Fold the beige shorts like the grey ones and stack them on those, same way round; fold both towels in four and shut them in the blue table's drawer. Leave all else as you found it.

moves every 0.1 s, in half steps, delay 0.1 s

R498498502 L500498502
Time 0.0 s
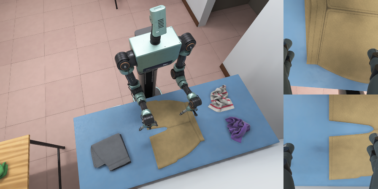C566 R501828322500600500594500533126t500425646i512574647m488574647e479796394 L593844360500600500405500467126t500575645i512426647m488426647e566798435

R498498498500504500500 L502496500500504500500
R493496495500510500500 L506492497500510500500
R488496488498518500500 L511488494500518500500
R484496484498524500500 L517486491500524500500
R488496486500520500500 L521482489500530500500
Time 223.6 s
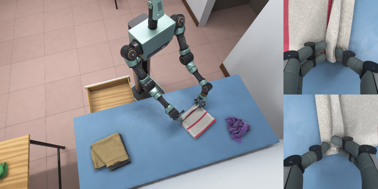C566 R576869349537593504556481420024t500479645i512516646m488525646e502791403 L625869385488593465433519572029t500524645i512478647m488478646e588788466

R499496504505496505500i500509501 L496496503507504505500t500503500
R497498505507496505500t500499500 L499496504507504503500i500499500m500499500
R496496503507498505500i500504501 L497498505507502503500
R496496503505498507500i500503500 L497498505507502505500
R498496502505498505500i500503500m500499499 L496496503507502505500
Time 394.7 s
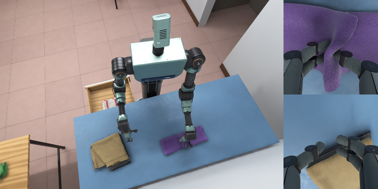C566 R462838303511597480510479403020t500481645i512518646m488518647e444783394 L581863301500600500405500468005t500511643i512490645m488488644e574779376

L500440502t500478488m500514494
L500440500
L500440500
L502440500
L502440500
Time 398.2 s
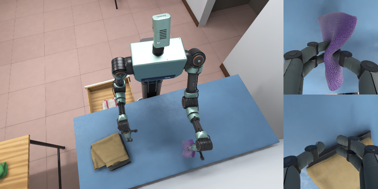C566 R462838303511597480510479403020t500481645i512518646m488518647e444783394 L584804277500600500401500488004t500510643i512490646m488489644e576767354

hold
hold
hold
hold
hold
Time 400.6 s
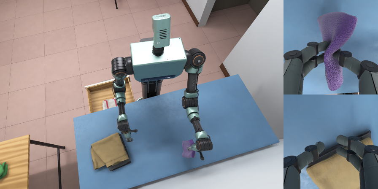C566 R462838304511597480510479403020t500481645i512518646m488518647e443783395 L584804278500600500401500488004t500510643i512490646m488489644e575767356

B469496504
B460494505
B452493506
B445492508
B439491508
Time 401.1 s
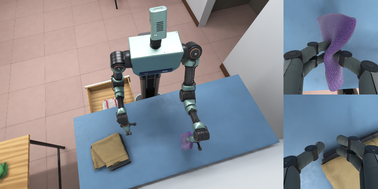C566 R460838319511597480512479403020t500481645i512518646m488518647e439783410 L581804295500600500401500487004t500510643i512490646m488489644e572767372

L500498500 B434490509
B430489509
B428488510
B427488510
B428489510
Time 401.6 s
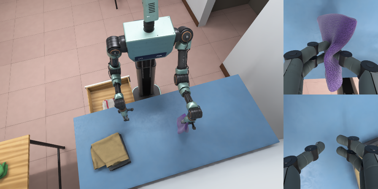C566 R453838350512597481515479403020t500481645i512518646m488518647e430783440 L575804330500600500401500483004t500510643i512490646m488489644e564767406

B430490509
B432490509
B438490509
B443491508
B448492507
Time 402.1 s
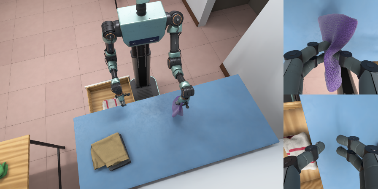C566 R445837383512597481518479404020t500481645i512518646m488518647e419783471 L568804367500600499402500480004t500510643i512490646m488489644e554767442

B456494506
B465495505
B474496503
B484497502
hold
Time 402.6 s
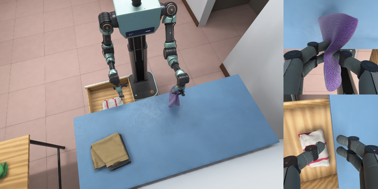C566 R439837403513597481520479404020t500481645i512518646m488518647e412783491 L563803390500600499402500478004t500510643i512490646m488489644e547766465

B498492502
B499479503
B496463506
B495452507
B493442509
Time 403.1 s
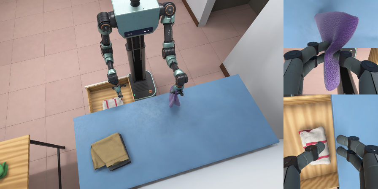C566 R435837402512598482521479405020t500481645i512518646m488518647e405783490 L559805389499600500403499477004t500510643i512490646m488489644e540767465

B493437510
B493436510
B494442509
B495451508
B496463506
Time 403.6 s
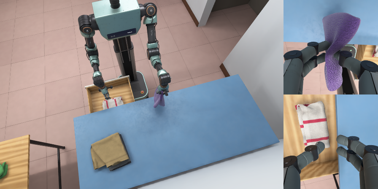C566 R405838397514597482524479405020t500481645i512518646m488518647e375783483 L529804389500600500403500474004t500510643i512490646m488489644e511767463

B498477504
hold
hold
hold
L504498501500498502500
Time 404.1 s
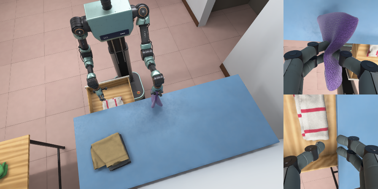C566 R396838394514597482525479406020t500481645i512518646m488518647e365783481 L520804388500600500404500473004t500510643i512490646m488488644e501767462

L494496501
L490496501500500500500
hold
L498496502
hold
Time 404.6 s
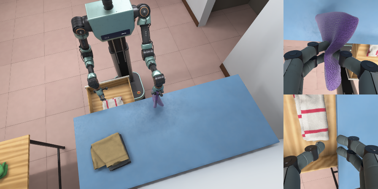C566 R397838394514597482525479406020t500481645i512518646m488518647e365783481 L520804388500600500404500473004t500510643i512490646m488489644e502767462

hold
hold
R498500502 L498498502
R498510502e502512498 L498508502e502510498
R498522502e502526498 L498522502e502524498
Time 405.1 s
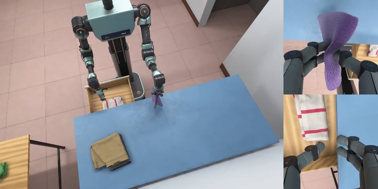C566 R397838394514597482526479406020t500481645i512518646m488518647e364784481 L521804388500600500404500472004t500510643i512490646m488489644e501767462

R500530502e502534498 L501530504e502532498
R500524502e502528498 L500524502e502526498
L500510502
R500500502 L500500502
hold
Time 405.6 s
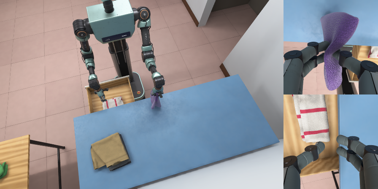C566 R397843394514597482526479406020t500481645i512518646m488518647e364789481 L521810388499600500404500472004t500510643i512490646m488489644e501773462

hold
hold
hold
hold
hold
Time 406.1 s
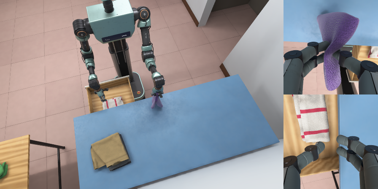C566 R397843394514597482526479406020t500481645i512518646m488518647e364789481 L521810388500600500404500473004t500510643i512490646m488489644e501772462

hold
hold
hold
hold
hold
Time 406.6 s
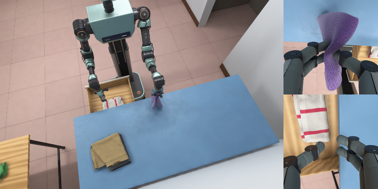C566 R397843394514597482526479406020t500481645i512518646m488518647e364789481 L521810388500600500404500472004t500510643i512490646m488489644e501772462

R500500502t500501500m500499500
R499508506t500505500i500495500m500495500
R498518512498500500500
R496530517496500501500t500505500i500495500m500494500
R497538519496502501500t500505500i500495500m500494500
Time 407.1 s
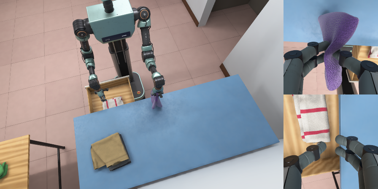C566 R397846395514597482526479406013t500484645i512515647m488514647e364789482 L521810388500600500404500472004t500510643i512490646m488489644e501772462

R497546523496502501500t500505500i500495500m500494500
R497548523494500501500t500505500i500495500m500494500
R495552521494500501500t500505500i500495500m500495500
R497550519494502501500t500505500i500495500
R498552516494502501500t500503499i500497499m500496499
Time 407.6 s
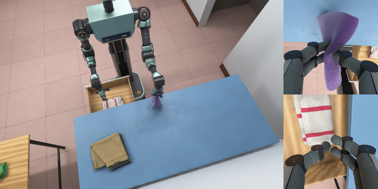C566 R396859400513596477525475407000t500493645i512507647m488506647e366789489 L521810388500600500404500472004t500510643i512490646m488489644e501772462

R500552514t500511494i500491496m500490495
R502554512496500499500t500520488i500484492m500483491
R501552510494500499500t500522487i500483491m500482490
R501552510494500499500t500514493i500489495m500488494
R501552508494500499500t500506497i500495498m500494497
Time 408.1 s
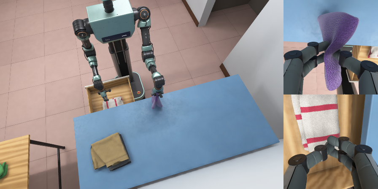C566 R396872403513596473524471407000t500498643i512502645m488502645e368789491 L521810388500600500404500473004t500510643i512490646m488489644e501772462

R501554508t500500499i500501500m500499500
R501554506496498499500t500498500i500502500m500501500
R501554506494498499500i500501500
R500554502494500499500
R500554500
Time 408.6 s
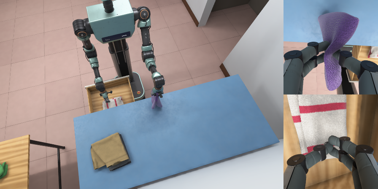C566 R396886404514594469524467409000t500495644i512504645m488503646e371790488 L521810388500600500404500472004t500510643i512490646m488489644e501772462

R500552498496500499500
R501548496
R501546496
R503536495
R501526496m500498500
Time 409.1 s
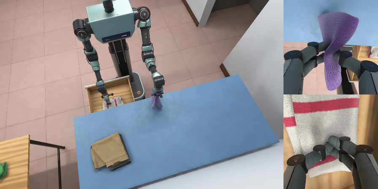C566 R396900403515593467524464410000t500495644i512504646m488503646e374790479 L521810388500600500404500472004t500510643i512490646m488489644e501772462

R500512498t500510495i500492497m500491496
Rt500519489i500485492m500483491
Rt500522486i500482490m500480489
Rt500521487
Ri500483491
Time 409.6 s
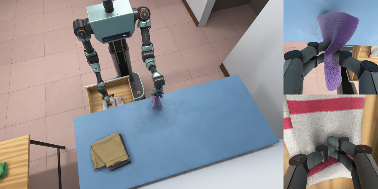C566 R396903402515593467524464410000t500501642i512501645m488500645e376790474 L521810388500600500404500472004t500510643i512490646m488489644e501772462

Rt500519488
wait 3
R503496504
R507494503
R513492504500500502500
R517492506501500504500
R521494507501502506500
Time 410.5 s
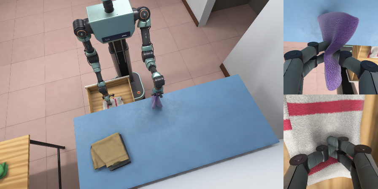C566 R398902403514593467524464410000t500501642i512501644m488500645e376790475 L521810388500600500404500473004t500510643i512490646m488489644e501772462

R521496507
R521500505499502504500
R521502505499500504500
R515506504501500504500
R507510503
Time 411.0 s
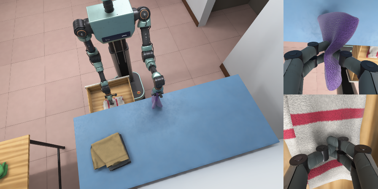C566 R403903404509594467525466410000t500501642i512501644m488500645e382790476 L521810388500600500404500473004t500510643i512490646m488489644e501772462

R500512502
R499510504
R499506504
hold
hold
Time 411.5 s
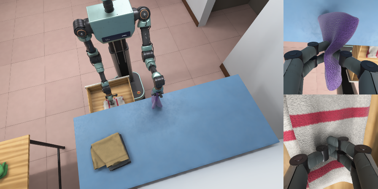C566 R404904404509594467525465410000t500501642i512501644m488500645e382790474 L521810388500600500404500473004t500510643i512490646m488489644e501772462

hold
hold
hold
R500504500
R501504496500500500500
R503504490498500498500
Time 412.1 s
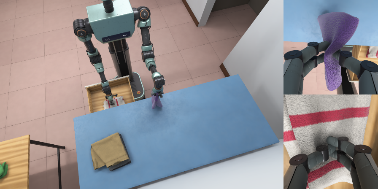C566 R404905403509594467525466410000t500500642i512501644m488499644e383790473 L521810388500600500404500473004t500510643i512491646m488489644e501772462

R504502483
R505502479498500498500
R504502475496500499500
R504502475
R505502477496500499500
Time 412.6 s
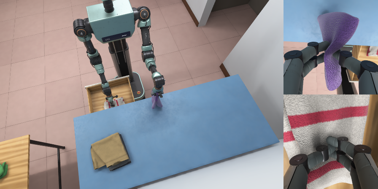C566 R405905399510593464525463410000t500500642i512501644m488499644e384790469 L521810388500600500404500473004t500510643i512491646m488489644e501772462

R504502475
R505502477496500499500
R505500477
R503502479498500500500
R503500481498500500500
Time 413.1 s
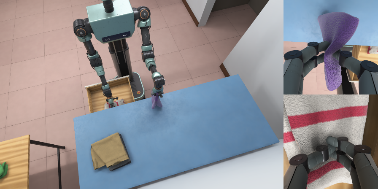C566 R407905393510592462524460411000t500500642i512501644m488499644e386788462 L521810388500600500404500472004t500510643i512491646m488489644e501772462

R502500488
hold
hold
hold
R498492502
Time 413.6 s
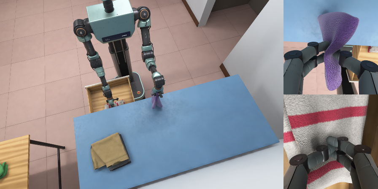C566 R407905391510592461524460412000t500501642i512501644m488499644e386788460 L521810388500600500404500472004t500510643i512491646m488489644e501772462

R497478505
R495464509500500498500
R494452513
R493442519504500497500
R491438522506500497500
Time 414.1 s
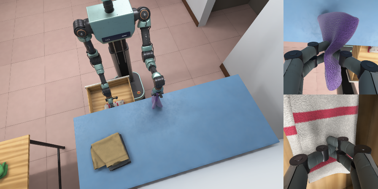C566 R406897393511592462524460412000t500501642i512501644m488499644e383790470 L521810388500600500404500472004t500510643i512491646m488489644e501772462

R491438520507500495500
R489440520507500495500t500517489i500486492m500486492
R489440520507500495500t500515491i500488493m500488493
R489440520509500493500t500509494i500492496m500492496
R490440518511500490500t500504497i500496498m500496498
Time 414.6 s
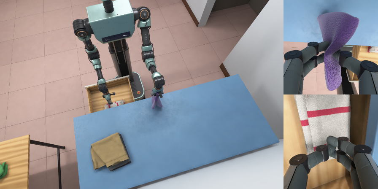C566 R404880399516594469522466409000t500500642i512502645m488500645e375790486 L521810388500600500404500473004t500510643i512491646m488489644e501772462

R490440516511498490500t500499500i500501500m500501500
R488440516511498490500t500496501i500503501m500503501
R486442516510498488500t500496501
R488444512510500488500i500502501m500502501
R488446512511500490500t500497501
